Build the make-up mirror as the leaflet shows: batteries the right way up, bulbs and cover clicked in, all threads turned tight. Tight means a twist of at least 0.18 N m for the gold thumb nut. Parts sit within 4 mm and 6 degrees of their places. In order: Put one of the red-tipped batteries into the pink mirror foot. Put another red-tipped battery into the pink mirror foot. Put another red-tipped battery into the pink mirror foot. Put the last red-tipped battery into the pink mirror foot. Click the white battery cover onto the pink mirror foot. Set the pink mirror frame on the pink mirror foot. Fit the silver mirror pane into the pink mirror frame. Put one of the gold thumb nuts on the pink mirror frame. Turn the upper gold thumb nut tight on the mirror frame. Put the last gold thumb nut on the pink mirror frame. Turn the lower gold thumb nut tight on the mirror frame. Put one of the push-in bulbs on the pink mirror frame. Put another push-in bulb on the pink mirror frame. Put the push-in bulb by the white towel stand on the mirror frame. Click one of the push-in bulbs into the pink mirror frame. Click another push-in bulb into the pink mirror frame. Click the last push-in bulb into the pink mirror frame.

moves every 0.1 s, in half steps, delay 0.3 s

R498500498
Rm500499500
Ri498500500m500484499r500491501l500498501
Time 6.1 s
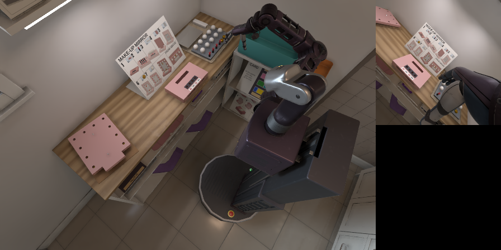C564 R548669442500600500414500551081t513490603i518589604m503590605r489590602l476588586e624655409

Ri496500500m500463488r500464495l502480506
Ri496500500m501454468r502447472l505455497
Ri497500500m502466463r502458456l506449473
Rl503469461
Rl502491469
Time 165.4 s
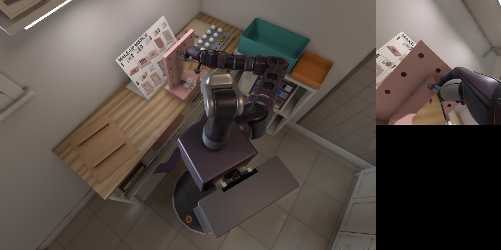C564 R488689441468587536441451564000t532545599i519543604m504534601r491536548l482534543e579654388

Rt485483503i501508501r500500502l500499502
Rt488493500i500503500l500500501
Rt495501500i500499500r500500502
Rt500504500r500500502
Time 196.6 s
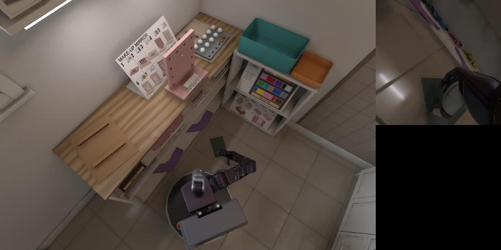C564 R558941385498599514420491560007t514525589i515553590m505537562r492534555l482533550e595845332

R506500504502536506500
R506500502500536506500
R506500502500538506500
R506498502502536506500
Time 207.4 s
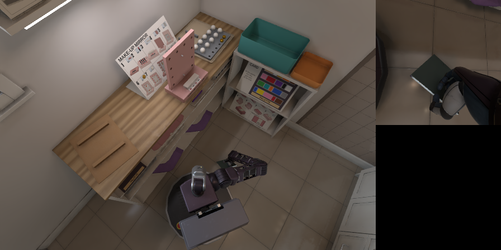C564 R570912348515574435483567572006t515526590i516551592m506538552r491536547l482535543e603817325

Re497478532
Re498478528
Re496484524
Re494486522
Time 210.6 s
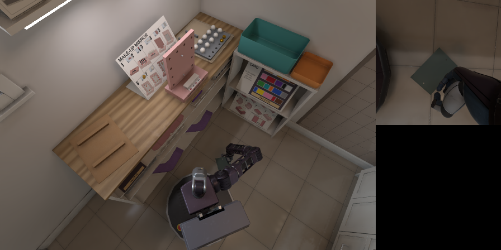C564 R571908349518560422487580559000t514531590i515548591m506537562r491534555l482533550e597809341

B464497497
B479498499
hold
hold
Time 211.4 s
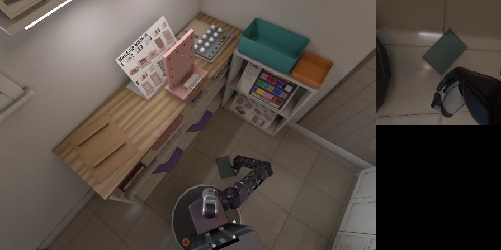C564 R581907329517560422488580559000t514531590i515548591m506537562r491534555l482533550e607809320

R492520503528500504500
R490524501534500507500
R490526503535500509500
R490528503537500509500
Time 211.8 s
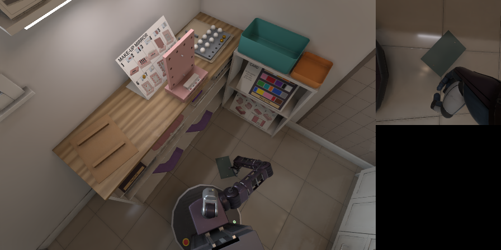C564 R580910330516568428487573567007t514526590i515554591m506537562r491534555l482533550e608809319

R488528501538500507500
R488528501538500507500
R488530501537500509500
R490530503537500509500
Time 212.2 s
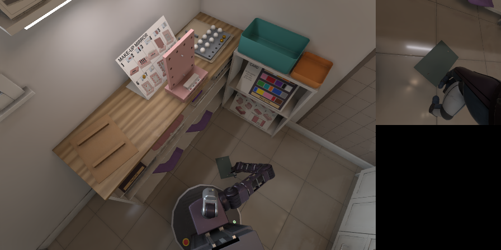C564 R578916331512585449483553583010t514523590i514556591m506537562r491534555l482533550e610811315

R490530503539500509500
R490530503540500507500
R490530503538500507500
R490532503538500507500
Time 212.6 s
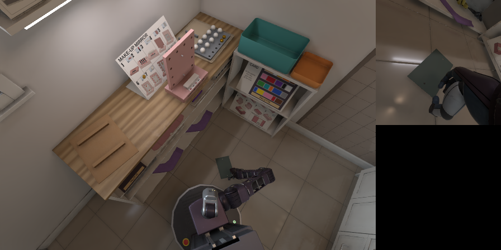C564 R575923332506596474480527594010t514523590i514556591m506537562r491534555l482533550e611817309

R490536503538500507500e481556460
R492544501534502507500e473562464
R494552502528500506500
R496556500518500503500
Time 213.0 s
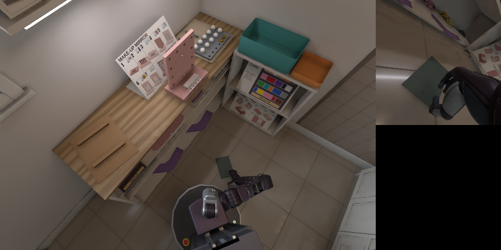C564 R573930334500600500479500598010t514523590i514556591m506537562r491534555l482533550e608827301

R498552500508500501500
R498546500
R500538502
R500522500
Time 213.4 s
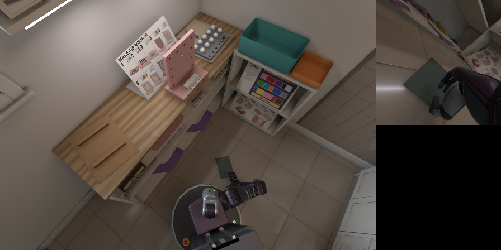C564 R572943334497599514479486597010t514523590i514556591m506537562r491534555l482533550e601840295

hold
hold
hold
R500508502
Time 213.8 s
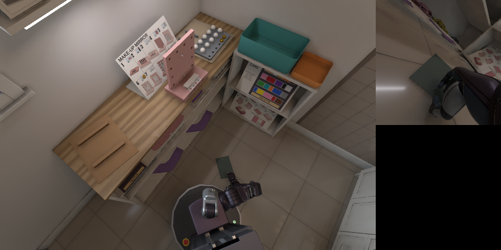C564 R572947334497599514479486597010t514523590i514556591m506537562r491534555l482533550e597844294

R498514502
R498516500
R500514500
R500510500
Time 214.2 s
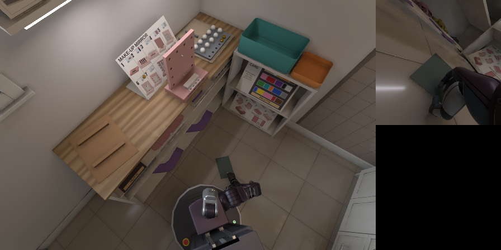C564 R572949334497599514479486597010t514523590i514556591m506537562r491534555l482533550e595845294

R500508500
hold
hold
Rt500505501i500496501
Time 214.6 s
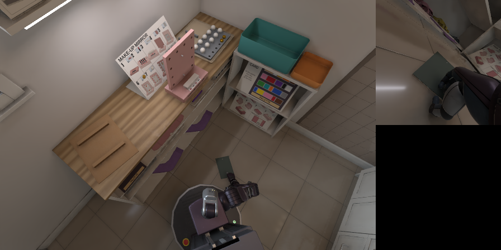C564 R572951334497599514479486597010t514523590i514556591m506537562r491534555l482533550e593847294

hold
R500502500t500504500i500501500
Rt500502500i500502500
hold
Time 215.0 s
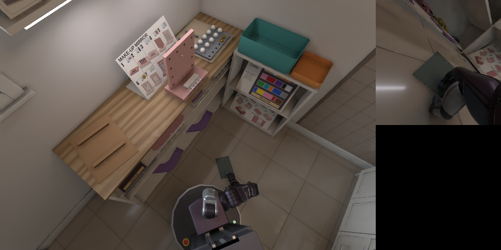C564 R572951335497599514479485597006t514527591i515554591m506537562r491534555l482533550e593847294

Rt500501500
Rt500498499i500499500
Rt500500498i500496499m500500499r500500499l500500499
Rt501503497i501494498m500500497r500500497l501500498
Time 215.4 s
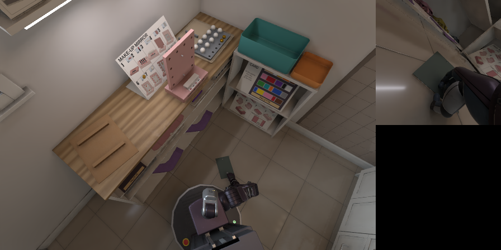C564 R572951334497599514479486597005t514529591i515555591m506537562r491534555l482533550e593847294

Rt501504498
Ri501494499m500500497l501500498
Rt501505499m500500497r500500498l501500498
Rr500500498
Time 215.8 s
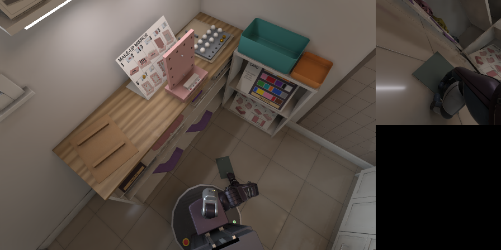C564 R572951335497599514479486597005t515528589i515554590m506537559r491534553l482533548e592847294

Ri501494498m500500497r500500498l500500498
R500502498500500500500t501506498r500500498l500500498
Rm500500498r500500498
hold
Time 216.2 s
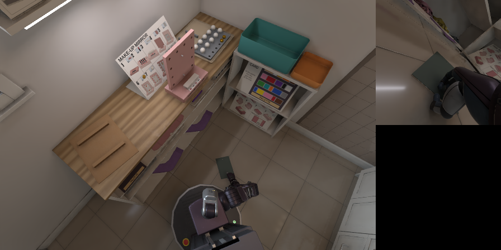C564 R572951335497599514479485597004t515528590i515553591m506537556r492534551l483533546e593847294

Rm500501498r500501498l500501499
hold
hold
R500490500492500497500
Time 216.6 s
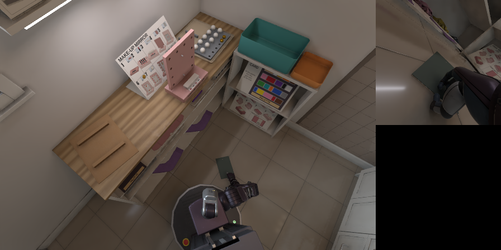C564 R572951335497599514479485597005t515528590i515553591m506537554r492534549l482533544e593847294

R500476500486500497500
R500466502482500497500
R500464500482500497500
R500466500482500497500
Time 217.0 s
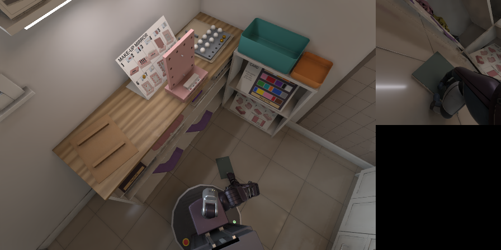C564 R572949334498600510479490597005t515528590i515553591m506538553r492534548l482534544e596845295

R500468498482500497500
R500470496482500497500
R500470496482500497500
R500470496482500497500
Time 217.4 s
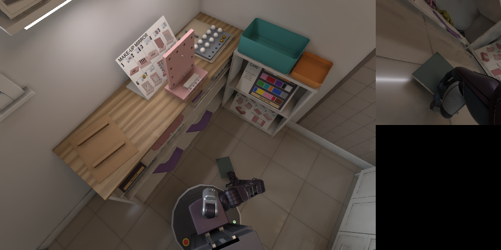C564 R572942334501600497479504598005t515528590i515553592m506538553r492534548l482534544e602837299

R500470496480500494500
R500472494480500494500
R500472494482500497500
R502472494482500497500
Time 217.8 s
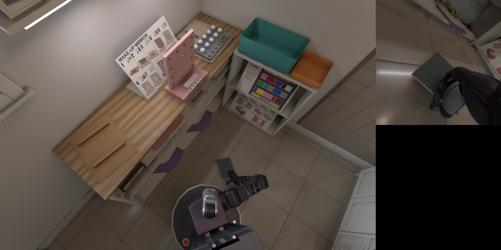C564 R572935332504598481480519596005t515528590i515553592m506538553r492534548l482534544e605829306

R500472494482500497500
R500474494482500497500
R503474492480500496500t500506497i501493497r500501499l500501499
R501474492480500496500e500472524
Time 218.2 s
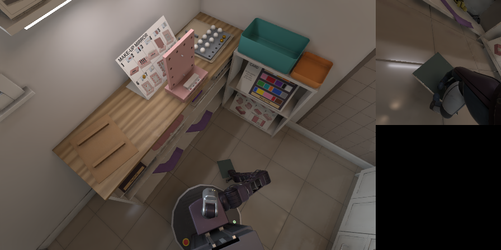C564 R573930331506595471481530593005t515528590i515553592m506538553r492534548l482534544e607823311

R501474492482500497500e498474524
R503476492482500497500
R503476490482500495500
R503476490482500495500
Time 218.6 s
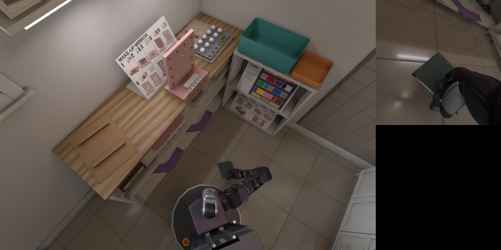C564 R573924328509590458482543588005t515528590i515553592m506538553r492535547l482535543e607817315

R501478488482500497500
R501480490480500496500
R501480490482500497500
R503480488482500497500
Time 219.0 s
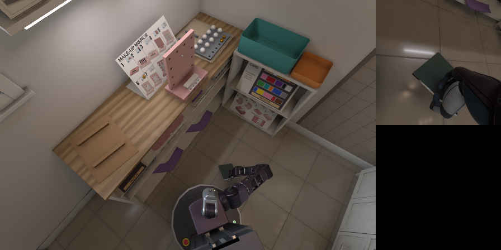C564 R574919326511584447483555582005t515528590i515553592m506538553r492535547l482535543e607813318

R503480486482500497500
R503482488482500495500
R501482488482500495500
R501484486480500496500
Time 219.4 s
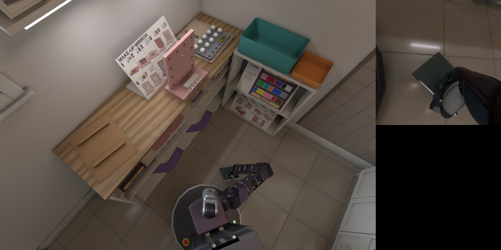C564 R574915323513576436485565574005t515528590i515553592m506538553r492535547l482535543e607810319

R503484484482500497500
R503484484482500497500
R503486484482500497500
R501488484482500497500
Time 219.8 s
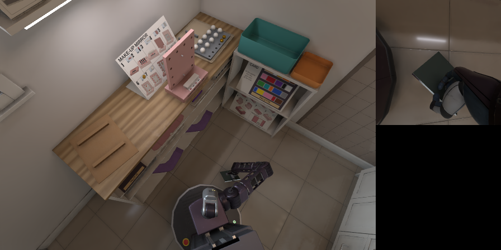C564 R575911320515566426487575565005t515528590i515553592m506538553r492535547l482535543e607809320

R503488484482498495500
R503488484482500495500
R503490482482500497500
R504490480482500497500
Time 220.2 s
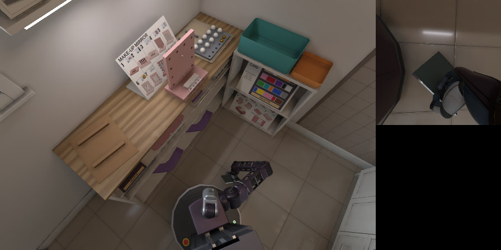C564 R576908316517555419489583554005t515528590i515553592m506538553r492535547l482535543e606809321

R504492478480500496500
R504492480480500496500
R503492486482500497500
R500494500490500497500
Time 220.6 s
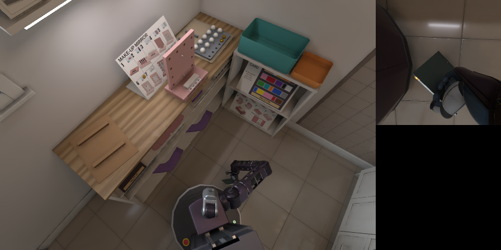C564 R577906312518543412491590543005t515528590i515553592m506538553r492535547l482535543e605810322

R495496516496500498500e487500515
R492496523
R494498526
R496500526t500507497i500497499r499501500
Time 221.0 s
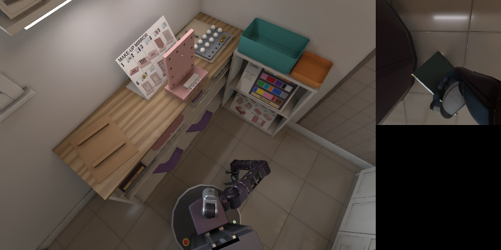C564 R577904311519536408493593535004t515528590i515553592m506538553r492535547l482535543e603811324

R494502526
R494502526i500499500
R494502526
R494504524
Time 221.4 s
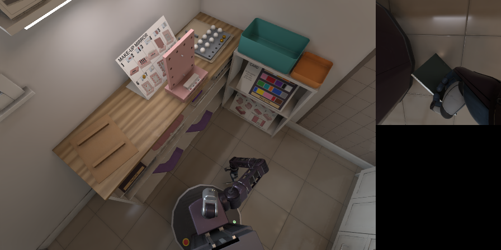C564 R575904316519535408493594535002t514528591i516546589m506538553r491536547l482535543e601812326

R497504516
Rt502509496
hold
R500504500
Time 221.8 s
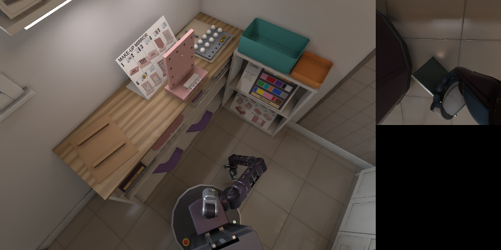C564 R575904321519535408493594534002t514527591i516545589m506538553r491536547l482535543e599813327

hold
hold
R500500500
hold
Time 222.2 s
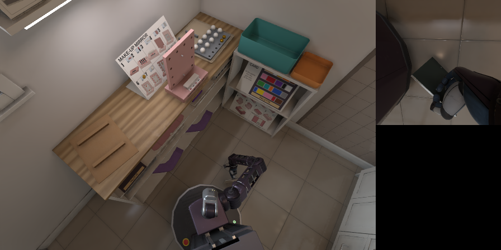C564 R575904321519535408493594535002t514527591i516545589m506538553r491536547l482535543e599813327

Rt501508497
hold
hold
R498502506
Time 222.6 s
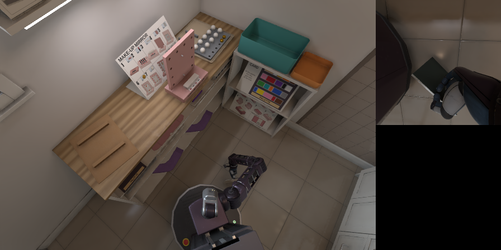C564 R575903322519535408493594535000t514528590i516545589m506538553r491536547l482535543e599812327

R497504514
R497504518
R497504516
R497504516
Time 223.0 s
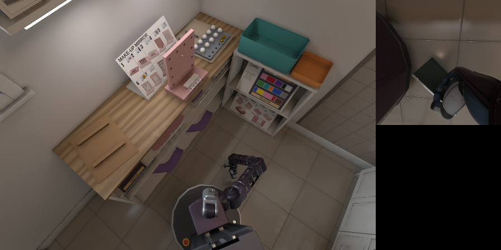C564 R574903323519535408493594535000t514529590i516545589m506538553r491536547l482535543e599813328

R497506516
R497506516t501504498i499502501m500500502r500500501l500500501
R495506514t501499500i499507502m500500505r500499503l501499505
R497506508t501495500i499510502m500498507r501497506l500499504
